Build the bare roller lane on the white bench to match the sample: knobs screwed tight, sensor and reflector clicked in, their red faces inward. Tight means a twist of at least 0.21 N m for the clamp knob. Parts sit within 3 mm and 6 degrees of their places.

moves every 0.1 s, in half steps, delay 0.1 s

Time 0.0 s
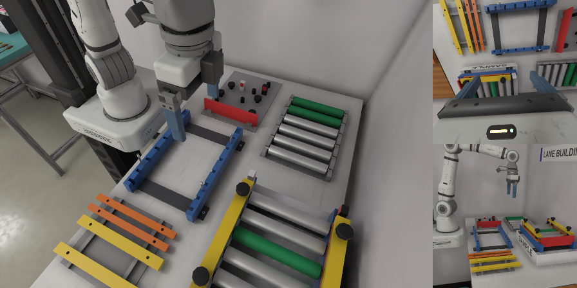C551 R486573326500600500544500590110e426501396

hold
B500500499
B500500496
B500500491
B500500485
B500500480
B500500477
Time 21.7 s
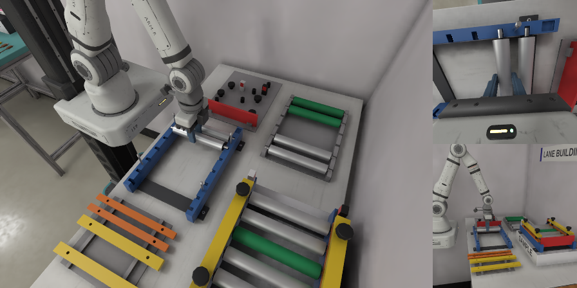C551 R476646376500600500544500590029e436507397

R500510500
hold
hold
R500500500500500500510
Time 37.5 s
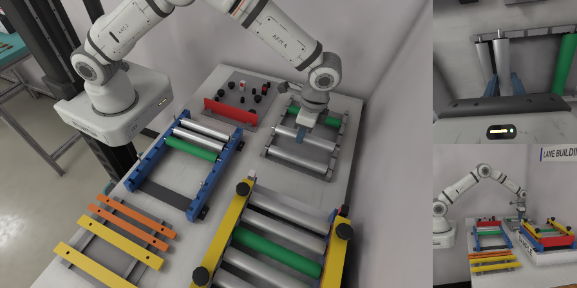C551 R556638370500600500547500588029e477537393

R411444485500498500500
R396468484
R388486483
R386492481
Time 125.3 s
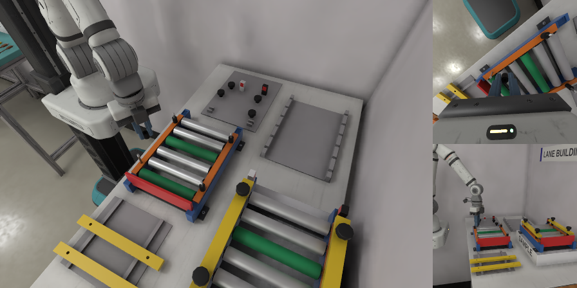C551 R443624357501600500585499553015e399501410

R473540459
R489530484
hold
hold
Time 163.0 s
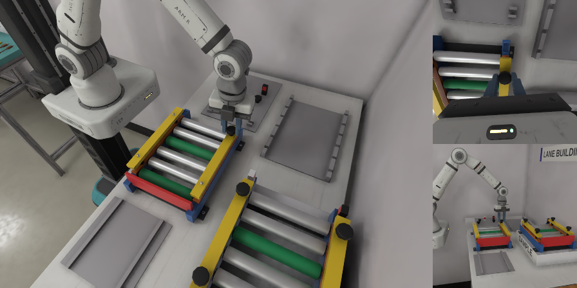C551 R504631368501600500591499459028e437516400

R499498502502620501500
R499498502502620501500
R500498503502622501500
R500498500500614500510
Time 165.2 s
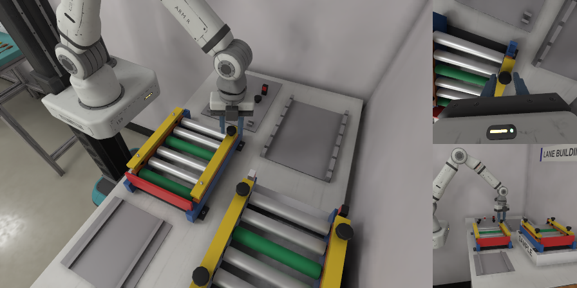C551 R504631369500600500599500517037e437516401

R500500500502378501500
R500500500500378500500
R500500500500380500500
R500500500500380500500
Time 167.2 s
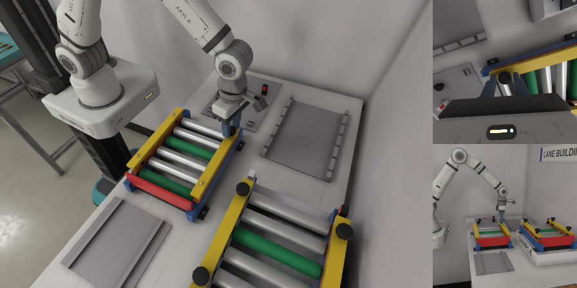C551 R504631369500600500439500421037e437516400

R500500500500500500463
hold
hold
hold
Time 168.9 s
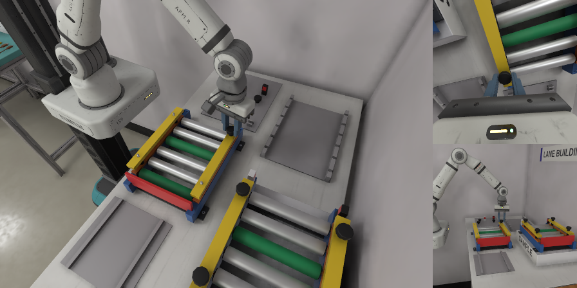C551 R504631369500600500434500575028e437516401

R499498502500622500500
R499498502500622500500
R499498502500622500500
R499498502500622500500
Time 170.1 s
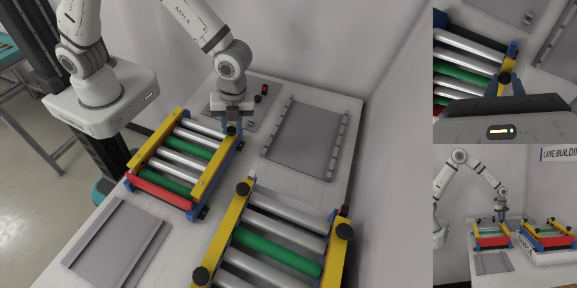C551 R504631369501600500598499479028e437516400

R499498502499622502500
R499498502500622503500
R499498502502620501500
R499498502502620501500
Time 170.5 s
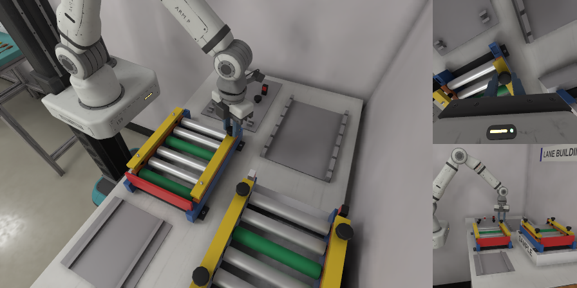C551 R504631369500600500550499413028e437516401

R499498502502622501500
R499498502500614500510
R499498502502576501500
R499498502502532501500
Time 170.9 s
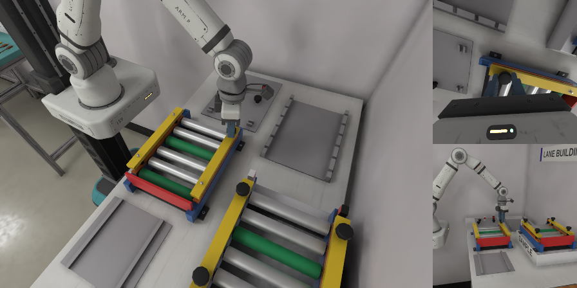C551 R504631369500600500480500402030e437516401

hold
hold
hold
R500500500500454500500
R500500500500406500500
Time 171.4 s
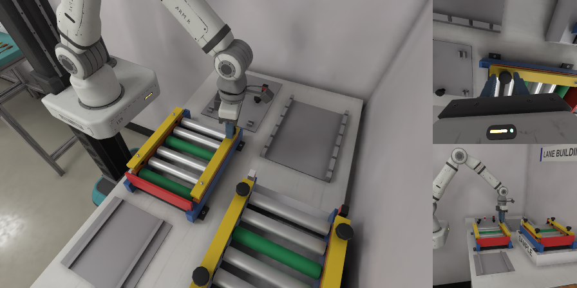C551 R504631369500600500479500402038e437516400

R500500500500380500500
R500498500501380498500
R500498500501380498500
R498498499501378498500
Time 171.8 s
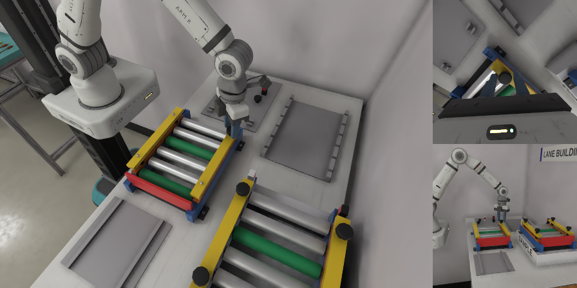C551 R504631369500600500546500411038e437516401

R500500500500378500500
R500500500500378500500
R500500500500380500500
R500500500500380500500
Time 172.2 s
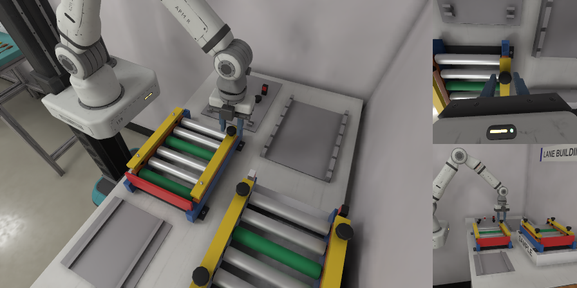C551 R504631369500600500597500475038e437516401

R500500500500380500500
R500500500500378500500
R500500500500378500500
R498500499500378500500
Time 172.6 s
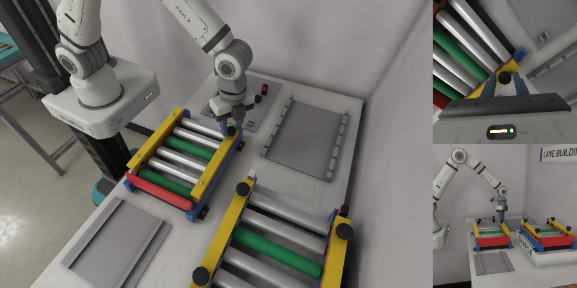C551 R504631369500600500577500564038e437516401

R499498502502380501500
R499498502502380501500
R500500500500380500500
R500500500501378498500
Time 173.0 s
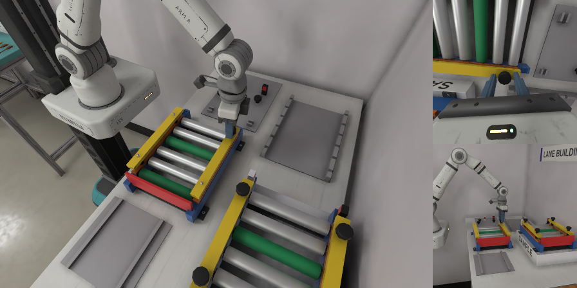C551 R504631369500600500505500600038e437516401

R500500500501378498500
R500500500500378500500
R500500500500380500500
R500500500500380500500
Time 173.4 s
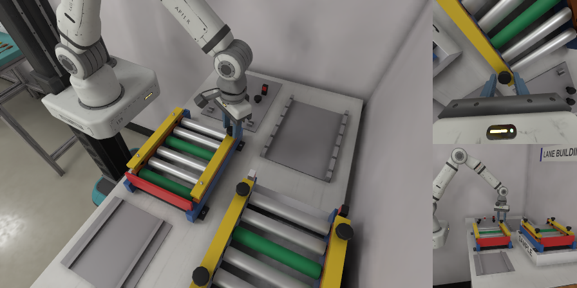C551 R504631369500600500429500570038e437516400

R500498500501380498500
R498498499501378498500
R500498500500378500500
R500500500500378500500
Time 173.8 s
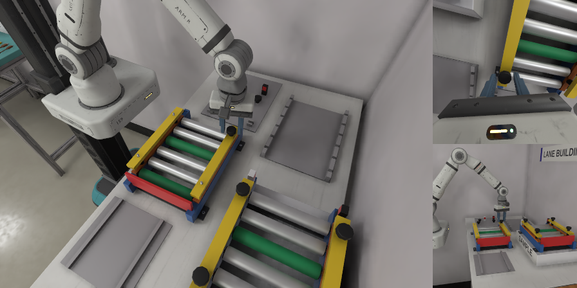C551 R504631369500600501400500505038e437516400

R500500500500380500500
R500500500501388498500
R500500500501426498500
R500500500500468500500
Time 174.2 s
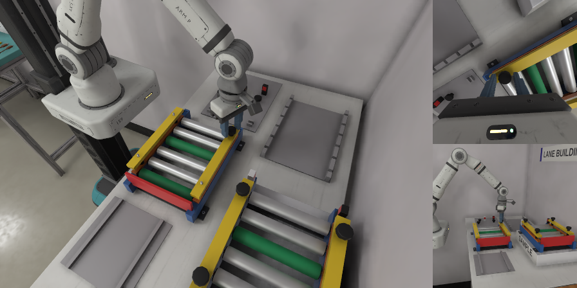C551 R504631369500600500428500430038e437516400

hold
R499500502500500500462
hold
hold
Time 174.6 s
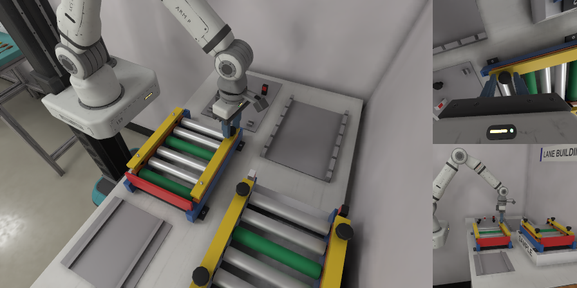C551 R504631369500600500439500421038e437516400

hold
hold
hold
R500498500500508500500
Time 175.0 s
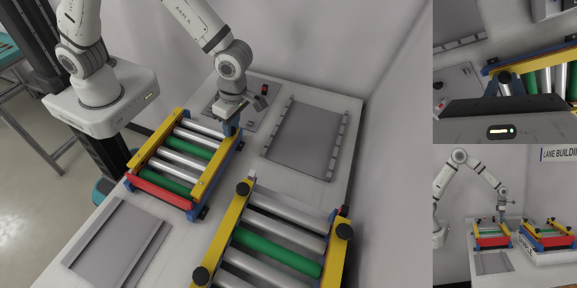C551 R504631369500600500439500421028e437516400

R500498500500546500500
R500498500500588500500
R500498500500614500500
R500498500499620502500
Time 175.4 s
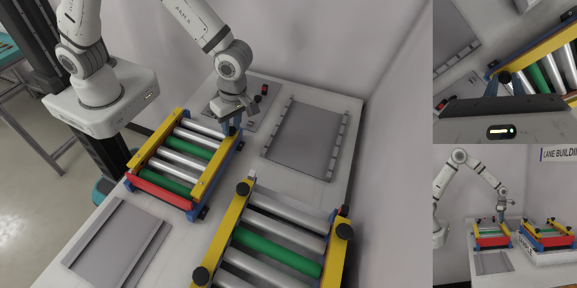C551 R504631369500600500413500451028e437516400

R500498500499622502500
R498498499499622502500
R498498499499622502500
R498498499499620502500
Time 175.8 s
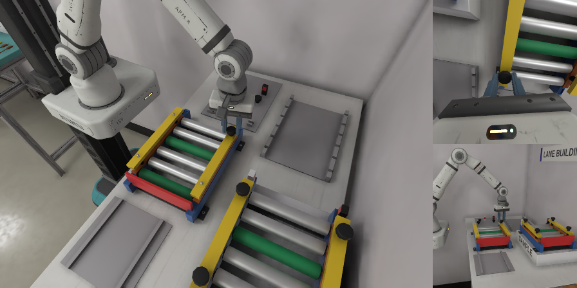C551 R504631369500600501409500541028e437516400

R498498499499620502500
R498498499499622502500
R497498500499622502500
R497498500499622502500
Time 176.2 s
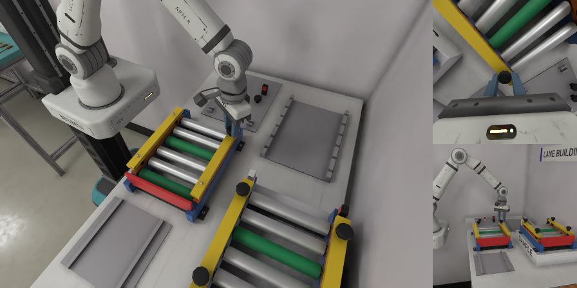C551 R504631369501600500470500595028e437516400

R497498500500620503500
R497498500500620503500
R497498500500622503500
R496498502500622500500
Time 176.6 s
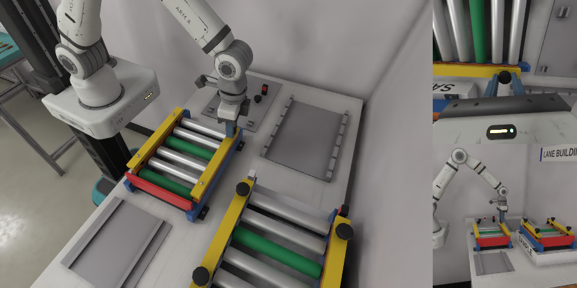C551 R504631368500600500541500591028e437516400

R496498502500622500500
R498498503499620502500
R498498503502620501500
R498498503502622501500
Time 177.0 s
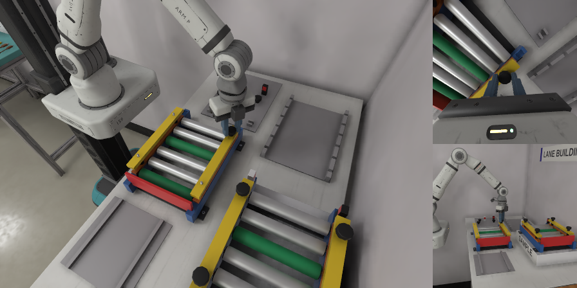C551 R504631368500600500595500531028e437516400

R498498503502622501500
R498498503502622501500
R500498503502620501500
R500498503502622501500
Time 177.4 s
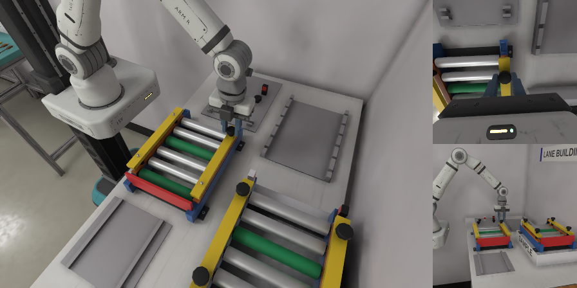C551 R504631368500600500581500441028e437516400

R500498503502622501500
R500498503502622501500
R500496503502620501500
R502496501500612500510
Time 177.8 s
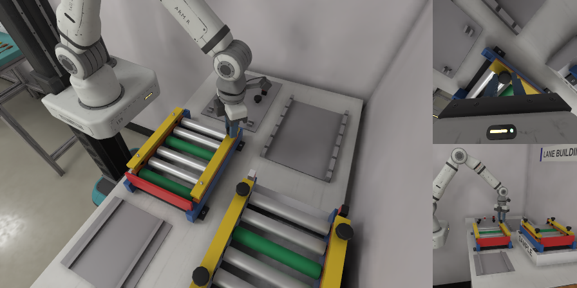C551 R504631369500600500511500401028e437516401

R502496501500574500509
R502496501500532500500
hold
hold
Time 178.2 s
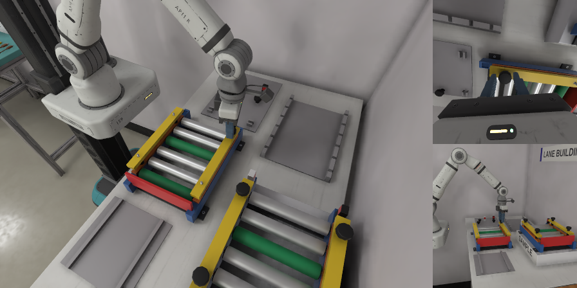C551 R504631369500600500478500403037e437516401

hold
R498500499502454501500
R498500499502408501500
R500500500500380500500
R500500500501378498500
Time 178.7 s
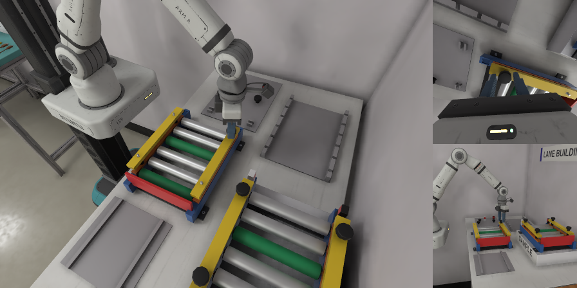C551 R504631369500600500517500401037e437516400

R499500502501378498500
R500500500500380500500
R500500500500380500500
R500500500500380500500
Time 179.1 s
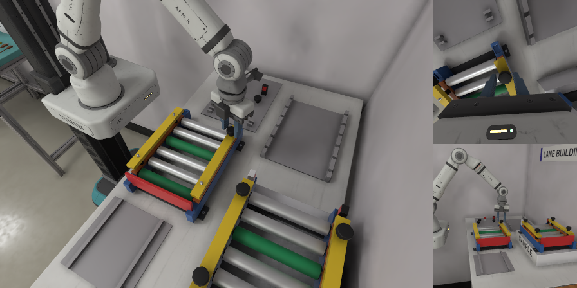C551 R504631369500600500585500447037e437516401

R498500499500378500500
R500498500500378500500
R499498502502378501500
R500500500502380501500
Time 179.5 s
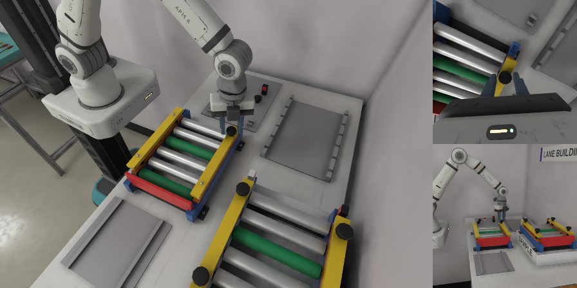C551 R504631369500600500596500527037e437516401

R500500500501380498500
R500500500501380498500
R499498502500378500500
R500500500500378500500
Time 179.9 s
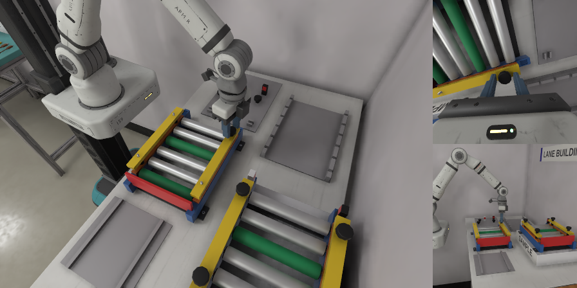C551 R504631369500600500554500584037e437516400

R500500500500378500500
R500500500500380500500
R500500500500380500500
R500500500500380500500
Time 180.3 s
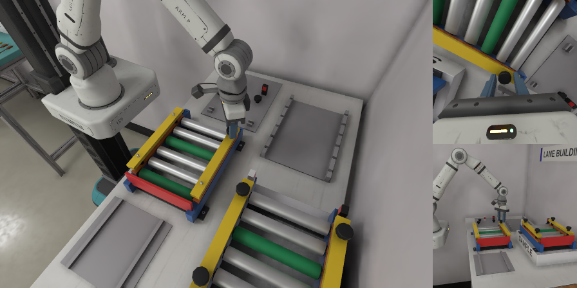C551 R504631369500600500463500593037e437516401

R500500500500378500500
R500498500501378498500
R500498500501378498500
R498500499500380500500
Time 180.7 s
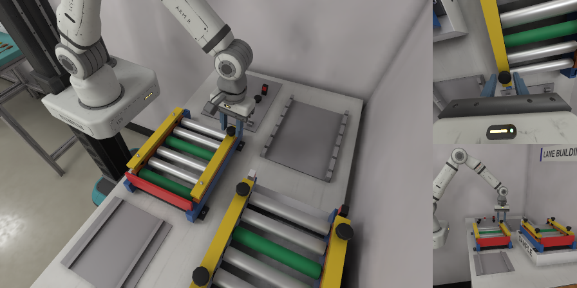C551 R504631369500600500406500535037e437516400

R498500499500380500500
R499500502500380500500
R500500500500378500500
R500500500500386500500
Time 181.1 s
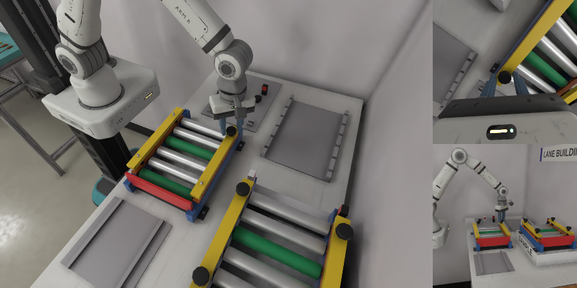C551 R504631369500600500407500464037e437516400

R500500500500424500500
hold
hold
R500498500501500498463
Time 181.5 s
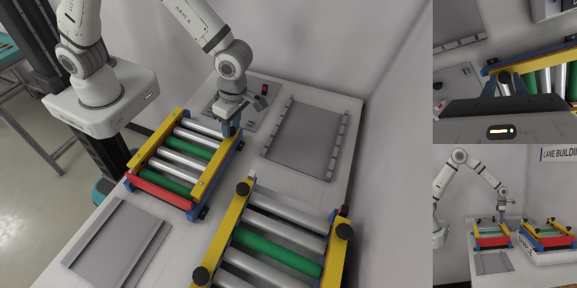C551 R504631369500600500439500421037e437516401

hold
hold
hold
hold
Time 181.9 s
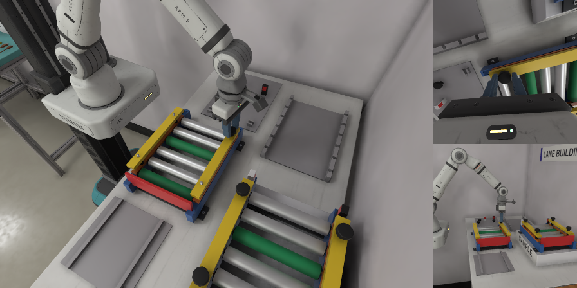C551 R504631369501600500439500421028e437516400

hold
R500500500499508502500
R500500500499544502500
R500500500499582502500
R500500500499604502500
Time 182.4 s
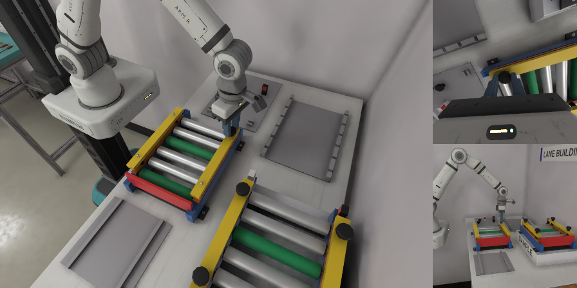C551 R504631369500600500431500428027e437516400

R500500500499610502500
R500500500499610502500
R500500500499610502500
R500500500500610503500
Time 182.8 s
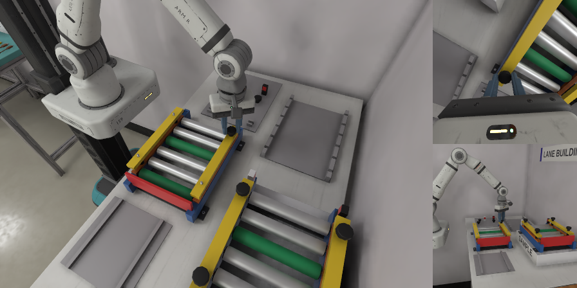C551 R504631369501600500400501493028e437516401

R498500499500610503500
R498500499500610503500
R498500499500612503500
R497500500502612501500
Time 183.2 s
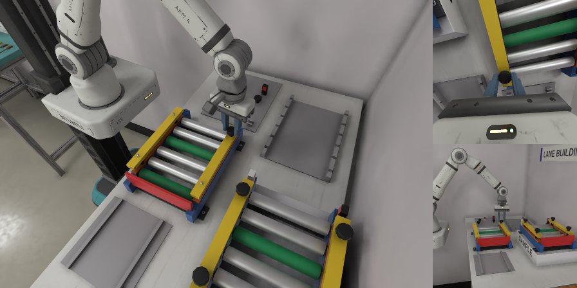C551 R504631369501600500423501563028e437516401

R497500500502610501500
R497500500502610501500
R497500500502610501500
R497500500502612501500
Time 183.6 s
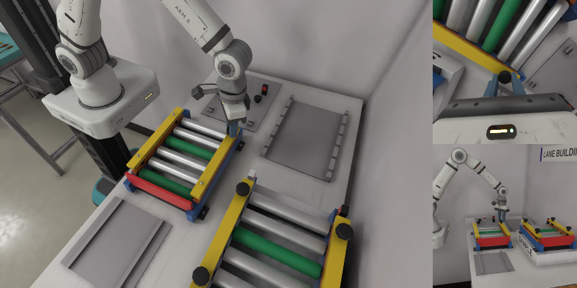C551 R504631369501600500488500599028e437516401

R497500500502612501500
R499500502502612501500
R499500502502606501500
R499500502502572501500
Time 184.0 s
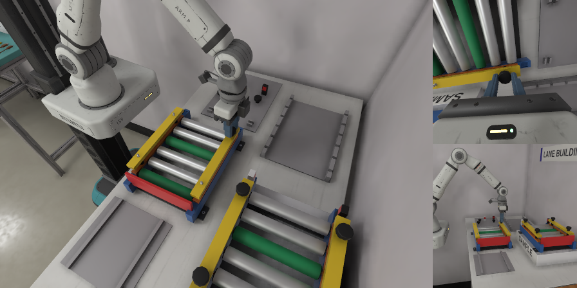C551 R504631369500600500566500575028e437516401

hold
hold
hold
R500500500500504500500
R500500500500504500510
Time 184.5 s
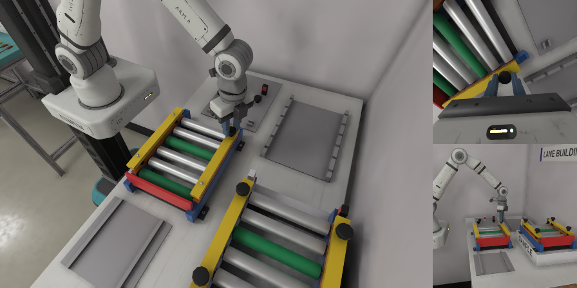C551 R504631369500600500580500560028e437516400

R500500500500504500509
hold
hold
R500496500
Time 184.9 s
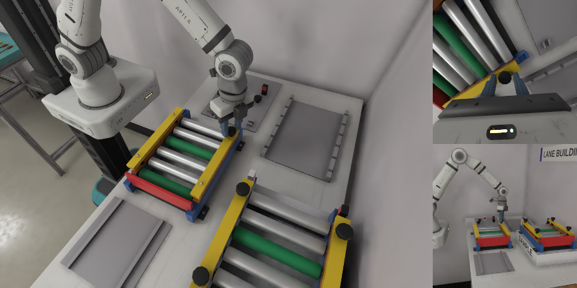C551 R504631369500600500581500558037e437516400

R500482500
R502468504500498500504
R509460522500496500500
R519464547500492500500
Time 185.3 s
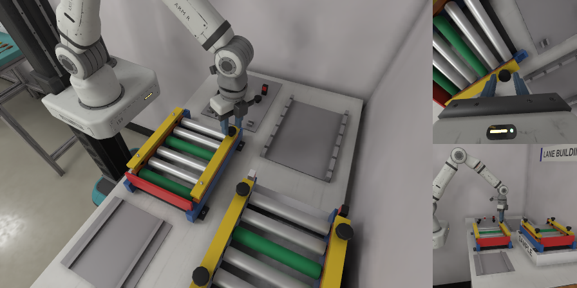C551 R504627369500600500581500559041e435515402

R535482577500486500500
R543504595500484500500
R549520605500482500500
R549526605500482500500
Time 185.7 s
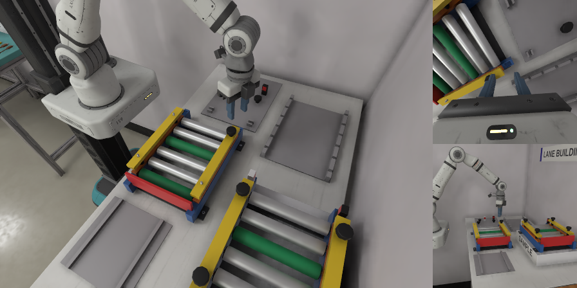C551 R511625385500600500575500566041e438515409

R547526606501482498500
R547528606501482498500
R549528605501482498500
R547532603500484500500
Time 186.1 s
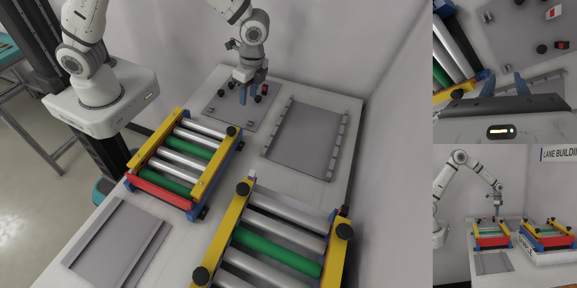C551 R521630406500600500566500575041e446519418

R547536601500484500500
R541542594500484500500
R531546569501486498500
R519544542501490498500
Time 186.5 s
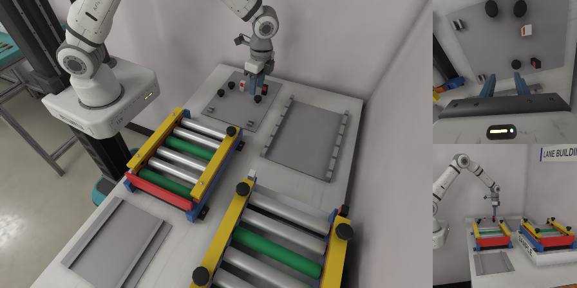C551 R530638426499600499558501582041e455526426

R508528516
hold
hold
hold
